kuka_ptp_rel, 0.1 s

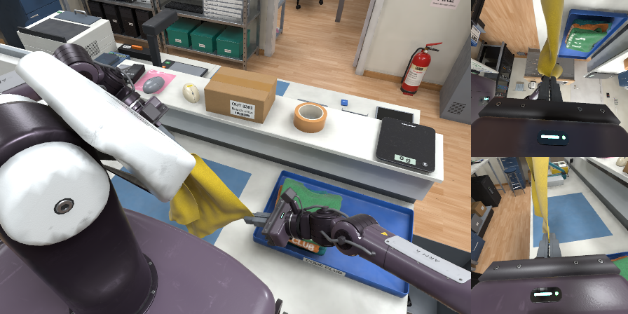R joints 74 54 -106 110 -13 17 58, 433 6 263, 7 88 -47, 100 -8 0, 2. L joints 128 79 -121 114 -56 48 -129, 428 198 445, -2 -77 -64, 100 -2 0, 2. Torso joints 943. Base. Camera -11 -156 975, 64 29 -72, 41 -91 -1

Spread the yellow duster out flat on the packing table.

R: PTP_REL {A1 3.27, A2 -0.25, A3 0.80, A4 1.67, A5 -4.92, A6 -1.59, A7 2.56}
R: GRIP(0.0)
L: PTP_REL {A1 -0.06, A2 0.89, A3 -0.39, A4 -0.74, A5 -1.63, A6 -0.17, A7 -2.10}
L: GRIP(4.5)
